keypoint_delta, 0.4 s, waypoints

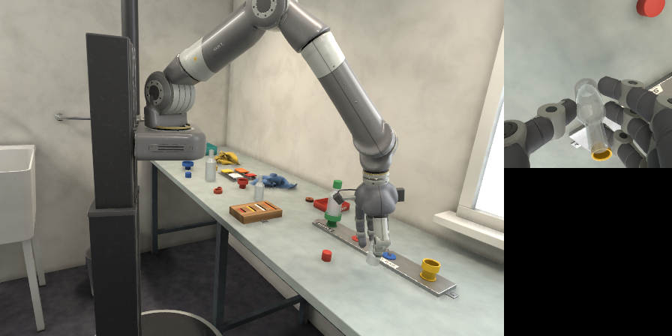R 349 370 737, 19 98 6, 14 -9 99, 28, tips 0 -23 174, 30 19 176, 0 28 178, -30 19 176. Base. Camera 482, 2 25 97, 100 -7 0

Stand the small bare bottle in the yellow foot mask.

R621479510503498517499500488t500506498i500500500m500489497r500500500 B500500500
